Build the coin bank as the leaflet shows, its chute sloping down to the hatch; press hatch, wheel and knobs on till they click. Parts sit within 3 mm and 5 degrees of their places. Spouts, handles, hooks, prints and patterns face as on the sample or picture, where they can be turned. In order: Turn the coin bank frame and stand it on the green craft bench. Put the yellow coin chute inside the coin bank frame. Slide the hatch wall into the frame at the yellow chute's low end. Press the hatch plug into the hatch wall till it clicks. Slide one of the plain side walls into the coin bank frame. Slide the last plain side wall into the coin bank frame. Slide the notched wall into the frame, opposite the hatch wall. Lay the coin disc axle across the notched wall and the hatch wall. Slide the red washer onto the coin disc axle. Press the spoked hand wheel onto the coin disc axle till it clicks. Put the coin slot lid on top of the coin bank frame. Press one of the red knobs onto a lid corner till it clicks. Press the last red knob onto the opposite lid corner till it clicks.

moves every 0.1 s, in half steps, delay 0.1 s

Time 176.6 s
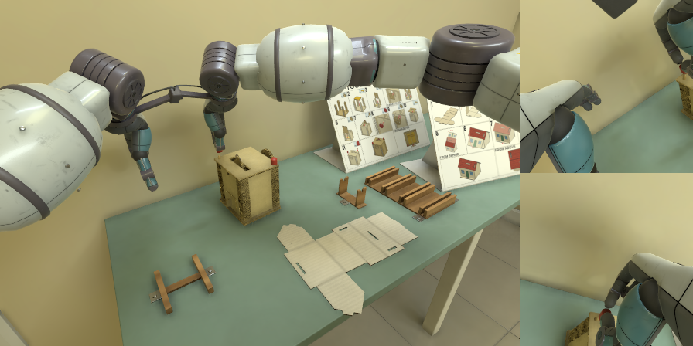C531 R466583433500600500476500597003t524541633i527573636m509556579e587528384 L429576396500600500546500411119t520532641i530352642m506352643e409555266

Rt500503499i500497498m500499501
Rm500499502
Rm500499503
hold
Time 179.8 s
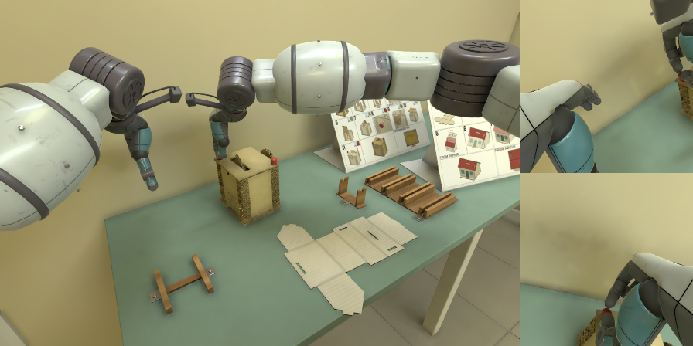C531 R466588433486599498476499597003t525541633i527573635m509556579e594533387 L429576396500600500546500411119t520532641i530352642m506352643e409555266

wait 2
R500526500t501513494i502488494
R500518500t500500501i500499500
R500512500t500499500i500501500e496492499
R500504500e496490499
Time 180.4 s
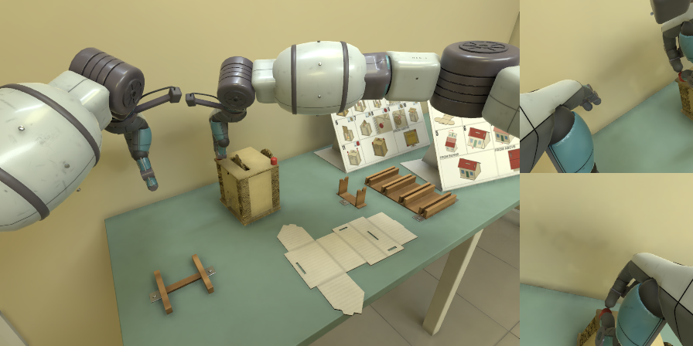C531 R466588433486599497476499597003t525540633i527573635m509556579e594533387 L429576396500600500546500411119t520532641i530352642m506352643e409555266

R500498500t500498500i500502501
R500492500t500498500
R502472500t500494500i499506500m500500501
R508452497t500492500i499510500m500499506
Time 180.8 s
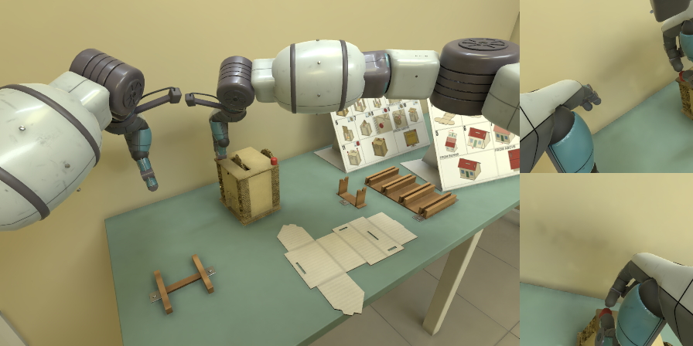C531 R466587433487599497476500597006t525538633i527575635m509556579e594531387 L428576396500600500546500411119t520532641i530352642m506352643e409555266

R533436491t500490501i499512500m500498509
R558428482t500490500i499511500m500498509e559458504 Le500500502
R573428478i499508500m500500507e572456505 Le500500502
R571432478t500497500m500501505e571464503
